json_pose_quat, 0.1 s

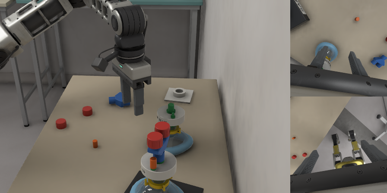R 341 19 275, 0 0 -100, 0 -100 0, 110. L 420 398 127, 1 1 -100, -96 28 0, 55. Base. Camera 1017 -137 604, -62 60 -50, 70 71 -1
{"right": {"position": [0.341, 0.019, 0.275], "rotation": [0.001, -1.000, 0.000, 0.000], "gripper": 0.110}, "left": {"position": [0.420, 0.398, 0.127], "rotation": [0.005, -0.598, 0.802, 0.001], "gripper": 0.055}, "base": [0.000, 0.000, 0.000]}

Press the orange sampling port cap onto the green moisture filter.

{"right": {"position": [0.341, 0.019, 0.274]}, "left": {"position": [0.389, 0.366, 0.101], "rotation": [0.003, -0.616, 0.788, 0.000], "gripper": 0.048}}
